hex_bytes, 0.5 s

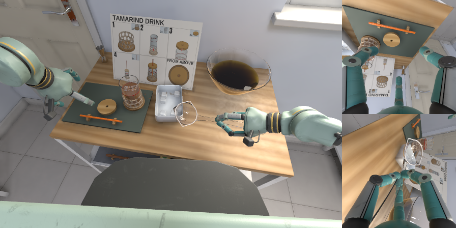R 175 501 308, -76 54 37, -6 -61 79, 0, tips 0 -6 145, 11 6 145, -5 3 145. L -325 430 371, -1 91 43, -84 22 -49, 100, tips 0 58 147, 50 -29 147, -50 -29 147. Base. Head 3 56. Camera 629, 0 83 56, 100 0 0

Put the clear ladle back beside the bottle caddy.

5705246508E9A6F92BDB48008008008008008008008008008008008008008008004BD800800800800800800800800800800800800800800
